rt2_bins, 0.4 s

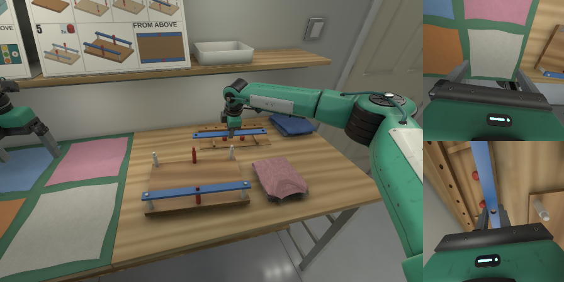R 756 -162 80, 22 0 -98, -98 1 -22, 23. L 528 403 221, 0 0 -100, 1 -100 0, 110. Base. Head -7 38. Camera 141 -9 526, 78 -9 -61, -12 -99 0

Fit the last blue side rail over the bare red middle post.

0 108 162 159 127 118 131 254 128 128 128 128 128 128 0 128 128 128 128 128
